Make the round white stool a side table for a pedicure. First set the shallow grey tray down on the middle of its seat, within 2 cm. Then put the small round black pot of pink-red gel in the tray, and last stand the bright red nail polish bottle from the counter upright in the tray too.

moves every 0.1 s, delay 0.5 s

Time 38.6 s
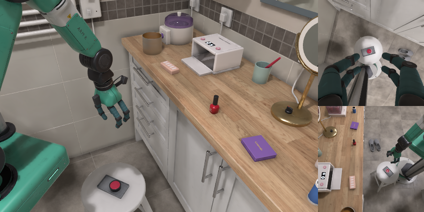C537 R466637424510599511574499432051t518466646i518534647m482534647r482466646e428518379

R565480506502509496500
R568491505502509496500
R569498505502508495500
R569502505502508495500
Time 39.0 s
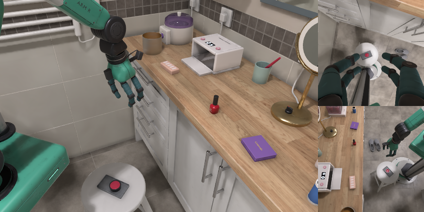C537 R483617424515598512566499425051t518466646i518534647m482534647r482466646e428515372

R569503506503508494500
R566504505504508494500
R562504505504507494500
R556505504504506494500
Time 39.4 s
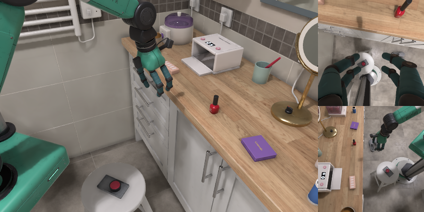C537 R509611426521597512557498418051t518466646i518534647m482534647r482466646e440521375

R549506504504505494500
R540506503504505494500
R533506503504504495500
R526506502503503496500
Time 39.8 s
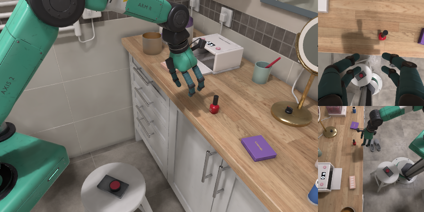C537 R535612427529595514547498412051t518466646i518534647m482534647r482466646e455533379

R519505502502502497500
R511503501
hold
hold
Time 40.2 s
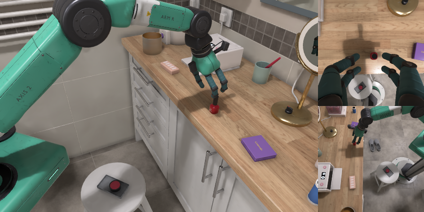C537 R552614428536592516541499409051t518466646i518534647m482534647r482466646e465543381

hold
R500506500
R500512500
R500520500
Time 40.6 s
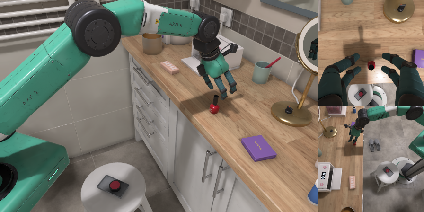C537 R557616429539591517540500408051t518466646i518534647m482534647r482466646e468547382

R500525500
R500526500
R500525500t500505500i500495500m500495500r500505500
R500519500t500503499i500495499m500495499
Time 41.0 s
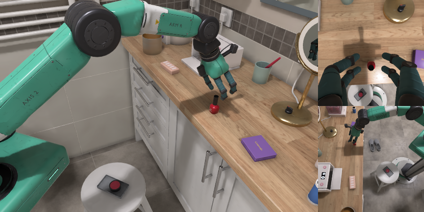C537 R557618428539591517540500408051t518466646i518534647m482534647r482466646e468547382

R499515500t500504500i500496500m500496500r500504500
R500508500t500504500i500493499m500493499r500507499
R500504500t500501500i500499500m500499500r500501500
R500501500t500504500i500493499m500493499r500507499
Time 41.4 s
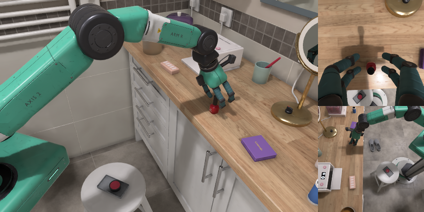C537 R557626429539591517540500408051t518466646i518534647m482534647r482466646e469549382

Rt500499501i500502501m500502501r500498501
hold
hold
R500501500t500506500i500495500m500495500r500505500
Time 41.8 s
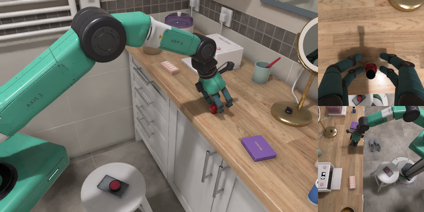C537 R557631429539591517540500408039t518472646i518527646m482527646r482473646e470551383

Rm500495500
Rm500495500
Ri500498500r500502500
Rt500505498i500494498m500493498r500506498
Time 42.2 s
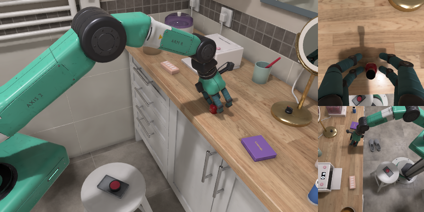C537 R557631429539591517540500408041t518472647i518528647m482528647r482472647e470551383

Rt500502500i500497500m500497500r500503500
Rt500505498i500493498m500493498r500507498
Rt500508497i500488496m500486495r500514495
Rt500512496i500484494m500481493r500519493
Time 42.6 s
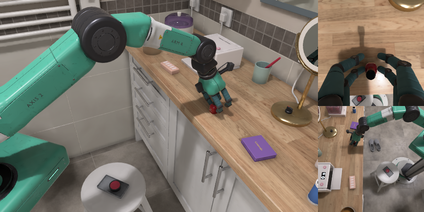C537 R557632429539591517540500408029t518478647i518523647m482523647r482478647e470551383

Rt500507498i500489496m500484494r500516494
Rt500493503i500510504m500499501r500500501
R500498500
R500494500t500491503m500499501
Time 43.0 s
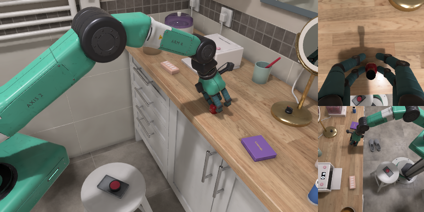C537 R557632428539591517540500408020t518482646i518518645m482521646r482479646e470551383

R500487500r500502500
R500480500
R500477500m500497499r500503499
R500477500r500503499
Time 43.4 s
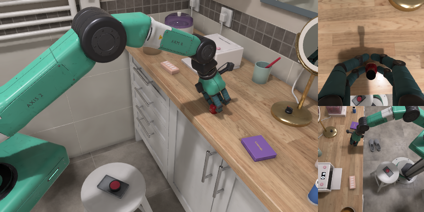C537 R557632429539591517540500408009t518486645i518511644m482521647r482479646e470551383

R500483500r500504499
R500490500m500496499
R500497500
Rm500496498r500504499
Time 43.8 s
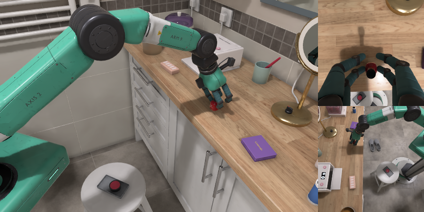C537 R557626428539591517540500408023t518480646i518520647m482521648r482478647e469550382

Rr500505499
Rm500496498
hold
R499499500500499500500m500495499
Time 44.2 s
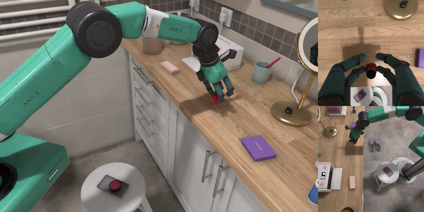C537 R557620428539591517540500408023t518480646i518520647m482521647r482479647e468548382

R492494499500498500500
R483488499500497500500r500505498
R471483499500495500500m500494499r500506498
R462480500500493500500
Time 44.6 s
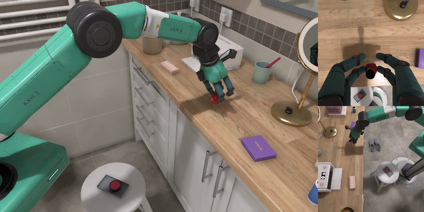C537 R557620429539591517540500408023t518480646i518520647m482521647r482479647e468548382

R452481499500491500500
R445483499500491500500
R440487498500490500500m500493498r500506498
R438491498500489501500
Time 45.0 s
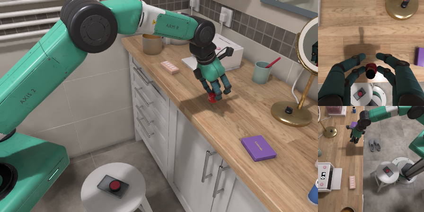C537 R551617428538591518543500410023t518480646i518520647m482521647r482479647e464542380

R438496498500489501500
R439498498500489501500
R439499499500489501500m500492497
R438500498500489501500r500507498
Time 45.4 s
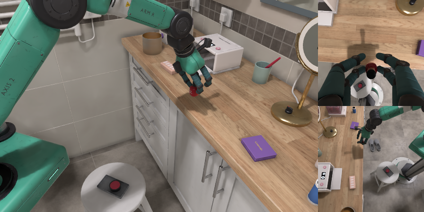C537 R531610429537590523554500416023t518480646i518520647m482521647r482479647e449527376

R438502498500489501500
R439505498500489500500
R440510498500488500500
R442517498500489501500
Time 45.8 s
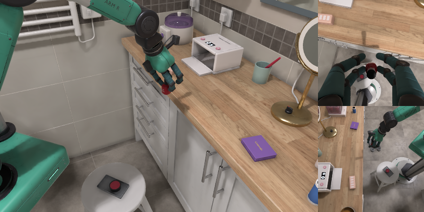C537 R510609429533590528565500424023t518480646i518520647m482521647r482480647e437519372

R446526499499490501500r500508498
R450533499499492501500m500492498
R460535499500495501500
R470534499
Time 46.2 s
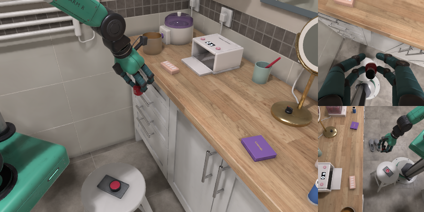C537 R486610429529590532575500434023t518480646i518520647m482520647r482479647e424512366

R476532499r500509497
R479534499499502500500
R482535499500505500500
R484537500500507500500
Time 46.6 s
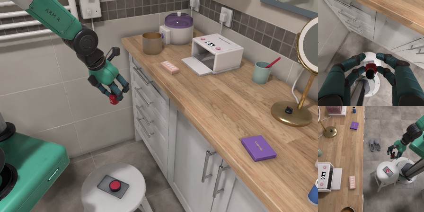C537 R463623428524590535583500444023t518480646i518520647m482520647r482479647e417510366

R484543500500511501500
R485551500500516501500m500491497r500509497
R488555499500519500500
R491553498500521499500
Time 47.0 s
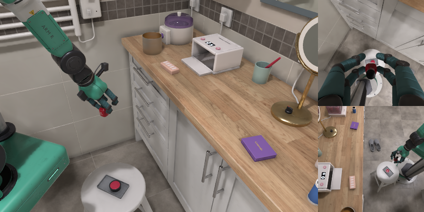C537 R455636428525590535582500442023t518480646i518520647m482520647r482480647e419514375

R492550497500521500500
R493550498500522500500r500510497
R495550498500521500500
R496552498500521499500
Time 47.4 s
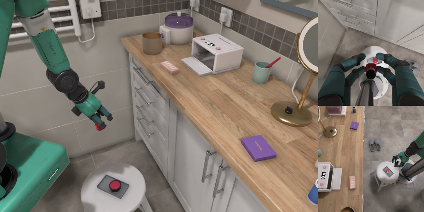C537 R450655428530591529569500428023t518480646i518520647m482520647r482480647e423524395

R498554498500521500500m500490497
R498556498500521500500
R499558498500521500500
R499559498500520500500
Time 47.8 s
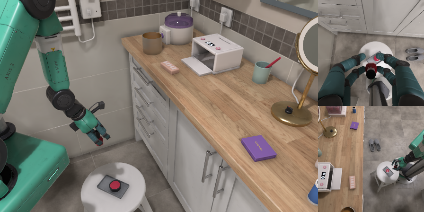C537 R447675427538591519546500411023t518480646i518520647m482520647r482480647e424542415

R500556498500518500500
R500550499500515500500
R499543499500512500500
R499537499500509500500r500511497
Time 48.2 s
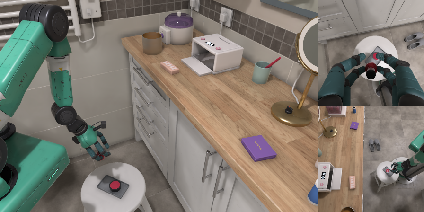C537 R447696426542591508519500402023t518480646i518520647m482520647r482480647e423564429

R500529499500507500500
R500522499500505500500m500489497
R500512500500503500500
R500505500
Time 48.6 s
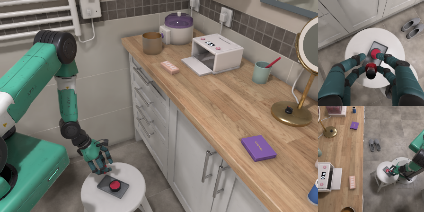C537 R447717425543590499497500400023t518480646i518520647m482520647r482480647e423585436

hold
hold
R500504500501500501500
R500508500m500489496
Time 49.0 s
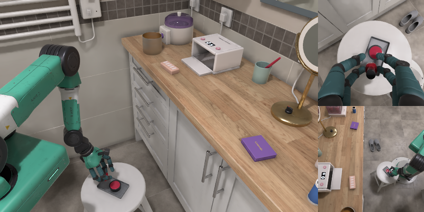C537 R447726425543590495489500401023t518480646i518520647m482520647r482480647e422594437

R500512500
R499513501
R499512501
R500510500r500512496
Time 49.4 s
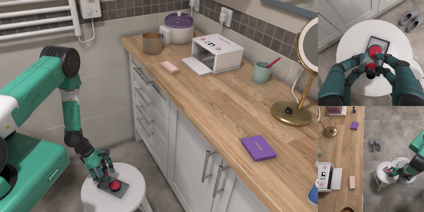C537 R447726425542590495489500401023t518480646i518520647m482520647r482480647e422595437

R500507500m500489496
R500504500
R500502500
R500501500
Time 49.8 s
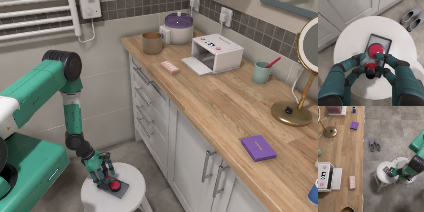C537 R446731425542591496489500401023t518480646i518520647m482520647r482480647e423600437

hold
Rr500512496
hold
Rt500490500i500510500m500499498r500501498
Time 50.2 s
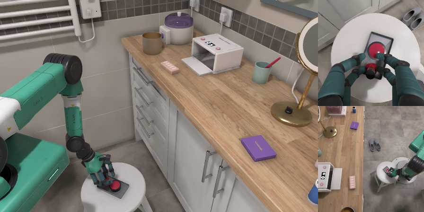C537 R446733425542591496489500401023t518480646i518520647m482520646r482480647e423602437

R500501500m500501498r500499498
Rm500503498r500497498
Rm500504499r500496499
Rm500505500r500495500
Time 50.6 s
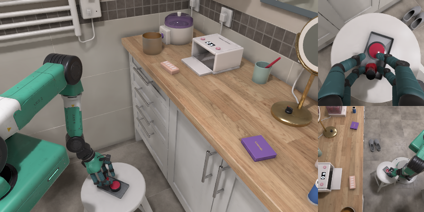C537 R446733425542591496489501401023t518480646i518520647m482520646r482480647e423602437

Rm500506501r500494501
Rm500505502r500495502
hold
Rm500502501r500498501
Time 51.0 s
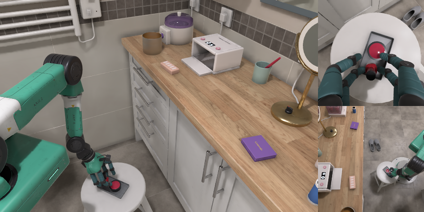C537 R446734425542591496489500401042t518471646i518529647m482523645r482478645e423602437

R500499500t500494500i500506500m500507500r500493500
R500493500t500484500i500516500m500516500r500484500
R500485500
R500475500
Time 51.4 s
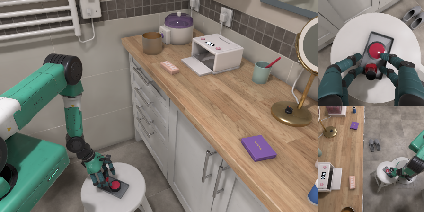C537 R446734425542591496489501401043t518470646i518530647m482529646r482472646e423602437

R500466500
R498457500499501500500
R496451500
R492450501
